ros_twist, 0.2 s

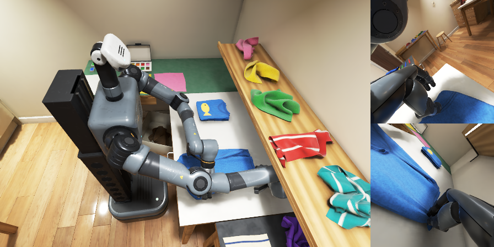R 709 -251 823, 14 7 -99, 8 99 8, 0, tips 15 40 123, 24 52 125, 6 53 125, -13 48 121. L 388 -290 868, -2 -7 -100, 18 98 -7, 40, tips 17 -19 123, 26 -75 124, 6 -75 125, -15 -75 121. Base. Camera 230 -573 1721, 13 63 -77, 99 -14 5

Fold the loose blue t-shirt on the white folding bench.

right_twist: {linear: {x: 0.000, y: 0.000, z: 0.000}, angular: {x: 0.00, y: 0.00, z: 0.00}}
right_gripper: {position: 0.000}
right_thumb: {thumb_x: 0.000, thumb_y: 0.000, thumb_z: 0.000}
right_index: {index_x: 0.000, index_y: 0.000, index_z: 0.000}
right_middle: {middle_x: 0.000, middle_y: 0.000, middle_z: 0.000}
right_ring: {ring_x: 0.000, ring_y: 0.000, ring_z: 0.000}
left_twist: {linear: {x: 0.016, y: 0.044, z: 0.026}, angular: {x: -0.10, y: -0.05, z: 0.37}}
left_gripper: {position: 0.041}
left_thumb: {thumb_x: 0.000, thumb_y: 0.000, thumb_z: 0.000}
left_index: {index_x: 0.000, index_y: 0.000, index_z: 0.000}
left_middle: {middle_x: 0.000, middle_y: 0.000, middle_z: 0.000}
left_ring: {ring_x: 0.000, ring_y: 0.000, ring_z: 0.000}
cmd_vel: {linear: {x: 0.000, y: 0.000}, angular: {z: 0.00}}
